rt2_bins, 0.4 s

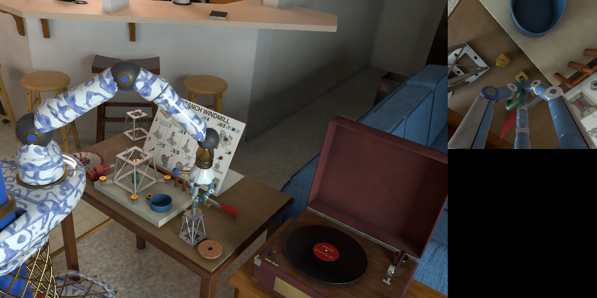R 306 -454 80, 1 10 -99, 100 7 1, 4, tips 0 -9 146, 9 5 146, -10 6 146. Base. Camera -813 -949 1009, 81 30 -51, 39 -92 8

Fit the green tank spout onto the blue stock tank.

0 117 180 162 120 128 127 245 128 128 128 128 128 128 128 128 128 128 128 128
